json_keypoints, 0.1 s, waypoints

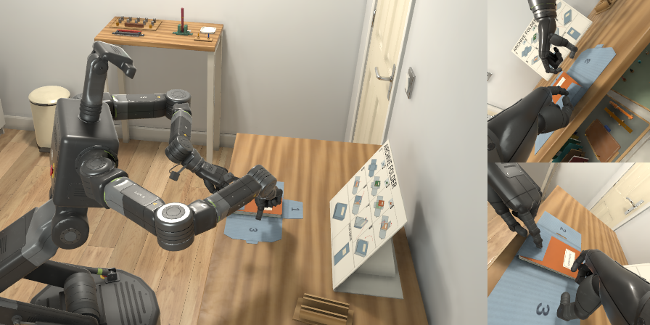R 560 -294 37, 2 1 -100, 59 81 2, 27, tips 16 18 107, 16 76 108, 6 43 74, -10 40 66, -22 39 59. L 468 -151 9, 28 0 -96, -77 60 -23, 0, tips 33 -78 95, 28 -114 120, 5 -40 64, -10 -38 59, -22 -38 55. Base. Camera 10 -1590 1098, 29 80 -53, 95 -32 5
{"right": {"points": [557.5, -294.7, 157.4, 546.2, -312.5, 36.9, 573.6, -274.9, 37.8], "thumb": [15.9, 18.1, 106.7], "index": [16.1, 76.0, 107.5], "middle": [6.3, 43.3, 73.6], "ring": [-9.8, 40.1, 65.7], "little": [-21.6, 39.3, 59.2]}, "left": {"points": [434.1, -150.4, 124.5, 460.3, -144.5, 7.1, 475.6, -156.6, 11.6], "thumb": [32.7, -78.2, 94.7], "index": [28.3, -114.2, 119.6], "middle": [5.2, -40.1, 63.9], "ring": [-9.7, -38.0, 59.0], "little": [-21.9, -37.8, 54.7]}, "base": [0.0, 0.0, 0.000]}

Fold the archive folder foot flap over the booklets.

{"right": {"points": [515.8, -356.9, 147.3, 505.2, -373.7, 26.5, 532.1, -333.7, 28.2], "thumb": [15.7, 17.0, 106.6], "index": [15.6, 77.2, 107.8], "middle": [6.3, 43.4, 73.9], "ring": [-9.8, 40.2, 66.0], "little": [-21.4, 39.3, 59.7]}, "left": {"points": [435.4, -151.4, 119.3, 460.2, -144.0, 1.7, 475.5, -156.2, 5.8], "thumb": [32.9, -77.7, 95.1], "index": [29.3, -100.2, 123.6], "middle": [5.2, -39.8, 63.9], "ring": [-9.7, -37.5, 59.7], "little": [-21.8, -37.3, 55.3]}, "base": [-0.1, -0.2, 0.000]}
